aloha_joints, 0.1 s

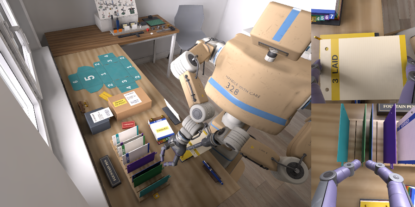R joints 106 -7 -122 76 -64 -7 -81, 523 -92 133, 45 -12 -89, -25 -97 0, 8, tips 0 -13 146, 0 12 147. L joints 64 6 -78 96 -73 -19 154, 281 -56 64, -10 -47 -88, -97 26 -2, 126, tips 0 79 142, 0 -81 142. Torso joints 426. Base. Camera 861 111 914, -52 -45 -72, -70 71 7
[1.112, 0.098, -1.361, 1.682, -1.271, -0.327, 2.681, 1.00, 0.000, 0.079, 0.142, 0.000, -0.081, 0.142, 1.853, -0.117, -2.130, 1.327, -1.123, -0.115, -1.422, 0.06, 0.000, -0.013, 0.146, 0.000, 0.012, 0.147, 0.426, 0.000, 0.000, 0.000]

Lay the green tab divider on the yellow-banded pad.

[1.157, -0.035, -1.387, 1.512, -1.278, -0.332, 2.661, 1.00, 0.000, 0.049, 0.150, 0.000, -0.030, 0.151, 1.813, -0.118, -2.157, 1.282, -1.085, -0.135, -1.450, 0.07, 0.000, -0.013, 0.146, 0.000, 0.012, 0.147, 0.426, 0.000, 0.000, 0.000]
